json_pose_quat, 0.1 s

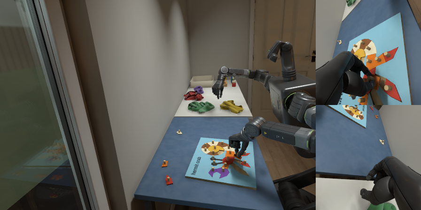R 418 -421 154, 0 0 -100, 46 89 1, 12, tips 15 28 124, 15 66 126, 6 43 74, -10 40 66, -22 40 59. L 341 279 57, 16 7 -98, -41 91 0, 0, tips 15 -37 124, 16 -59 125, 6 -45 62, -11 -42 56, -22 -42 51. Base. Camera 441 1207 639, 29 -91 -30, -96 -27 -11
{"right": {"position": [0.418, -0.421, 0.154], "rotation": [0.001, 0.235, 0.972, 0.002], "gripper": 0.012, "thumb": [0.015, 0.028, 0.124], "index": [0.015, 0.066, 0.126], "middle": [0.006, 0.043, 0.074], "ring": [-0.010, 0.040, 0.066], "little": [-0.022, 0.040, 0.059]}, "left": {"position": [0.341, 0.279, 0.057], "rotation": [0.088, -0.207, 0.974, 0.019], "gripper": 0.000, "thumb": [0.015, -0.037, 0.124], "index": [0.016, -0.059, 0.125], "middle": [0.006, -0.045, 0.062], "ring": [-0.011, -0.042, 0.056], "little": [-0.022, -0.042, 0.051]}, "base": [0.000, 0.000, 0.000]}

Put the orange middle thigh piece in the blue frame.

{"right": {"position": [0.419, -0.421, 0.154], "thumb": [0.015, 0.027, 0.124], "index": [0.015, 0.066, 0.125], "little": [-0.021, 0.040, 0.059]}, "left": {"position": [0.340, 0.280, 0.041], "rotation": [0.088, -0.203, 0.975, 0.018], "thumb": [0.017, -0.051, 0.119], "index": [0.018, -0.046, 0.120], "ring": [-0.011, -0.043, 0.056]}}
